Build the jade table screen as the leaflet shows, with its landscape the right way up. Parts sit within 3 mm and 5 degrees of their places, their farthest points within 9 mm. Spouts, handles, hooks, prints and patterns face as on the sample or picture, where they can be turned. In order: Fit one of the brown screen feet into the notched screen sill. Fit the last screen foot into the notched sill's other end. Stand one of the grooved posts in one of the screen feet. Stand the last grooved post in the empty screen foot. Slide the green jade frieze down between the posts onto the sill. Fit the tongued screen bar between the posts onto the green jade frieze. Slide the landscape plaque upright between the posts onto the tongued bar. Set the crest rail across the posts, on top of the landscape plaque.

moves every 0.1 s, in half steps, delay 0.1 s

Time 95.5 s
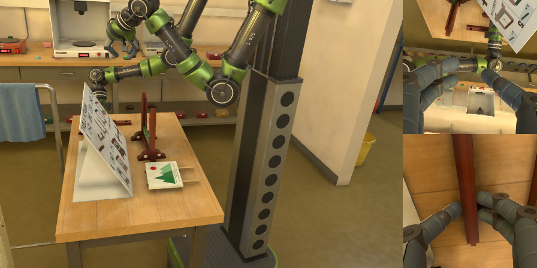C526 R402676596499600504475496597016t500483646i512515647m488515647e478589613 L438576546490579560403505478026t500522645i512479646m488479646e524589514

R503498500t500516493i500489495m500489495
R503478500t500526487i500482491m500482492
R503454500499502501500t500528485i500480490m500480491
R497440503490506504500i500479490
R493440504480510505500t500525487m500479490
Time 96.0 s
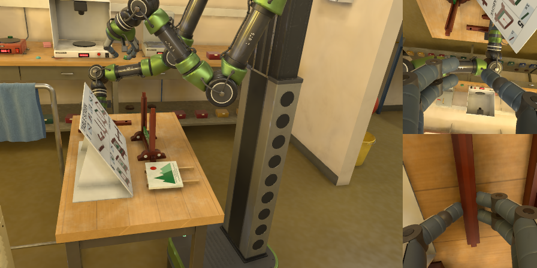C526 R401672596499600503476496597012t500485644i512514646m488514646e480589613 L437576546490579560403505478026t500522645i512479646m488479646e524589514

R488440505470516508500
R485434508463518509500
R485426508460520512500
R491416508460520512500
R503400506460520512500
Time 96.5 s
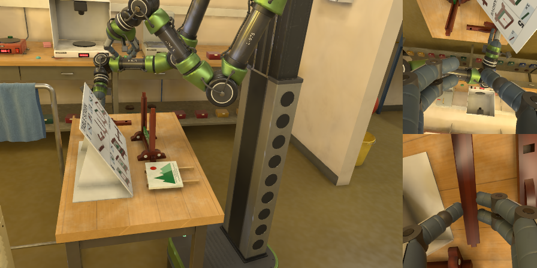C526 R398659597492598480487518597012t500485644i512514646m488514646e485591616 L437576546490579560403505478026t500522645i512479646m488479646e524589514

R515386502460518512500
R533380495465514509500
R550378487473508506500
R568382477480504502500
R581388470485500498500
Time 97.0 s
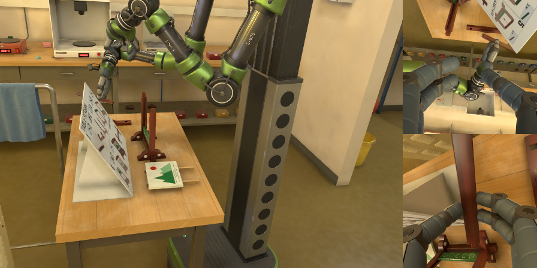C526 R403634596482589458495542591012t500485644i512514646m488514646e496593617 L438576546490579560403505478026t500522645i512479646m488479646e524589514

R588398464490500495500
R594404461496498493500
R600410456499500493500
R602414452500502492500
R598422444499506493500
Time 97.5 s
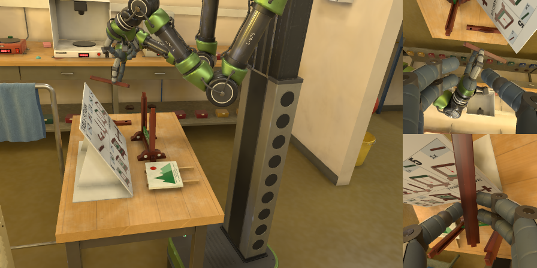C526 R422613588485587454497546589012t500485644i512514646m488514646e510594614 L437576546490579560403505478026t500522645i512479646m488479646e524589514

R588430437499512493500
R566450433496518496500
R539470430494524500500
R507496430491530505500
R484518431489534512500
